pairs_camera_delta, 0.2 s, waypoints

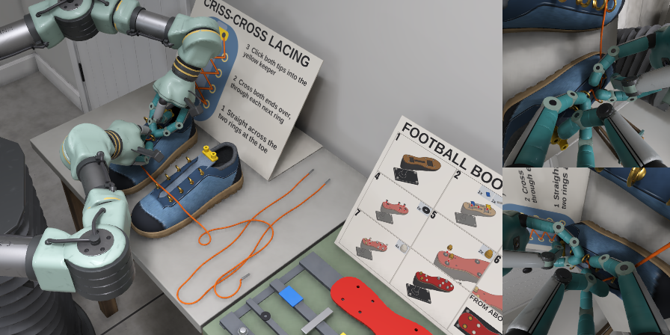R -231 -63 1348, 32 -12 94, -67 67 31, 18, tips 0 24 112, 12 7 146, -12 7 146. L -215 -81 1365, -47 79 40, -35 25 -90, 12, tips 0 -28 101, 4 -6 145, -5 -5 145. Base. Camera 1000, 0 -72 -70

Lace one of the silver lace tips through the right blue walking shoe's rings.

R: position x=-10 y=+4 z=-21 grip=-1 thumb thumb_x=+0 thumb_y=+0 thumb_z=+2 index index_x=+0 index_y=+0 index_z=+0 middle middle_x=-1 middle_y=+0 middle_z=+0 | L: position x=+0 y=-1 z=-1 rotation rx=+8.4 ry=+4.1 rz=-2.4 grip=+11 thumb thumb_x=+0 thumb_y=+0 thumb_z=+0 index index_x=-19 index_y=+3 index_z=-12 middle middle_x=+20 middle_y=+3 middle_z=-12 | base forward=+0 left=+0 turn_left=+0.0
